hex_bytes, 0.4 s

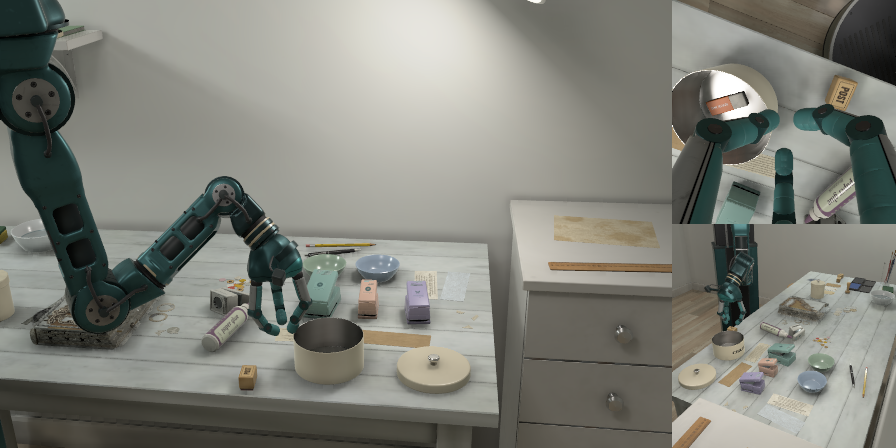R -108 644 1147, 10 99 -9, -94 12 33, 29, tips 0 -14 153, 16 9 150, -32 18 153. Camera 749, -1 37 93, 100 3 0

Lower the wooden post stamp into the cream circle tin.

994A3486E6C6798A7ECD1800800800800800800800800800
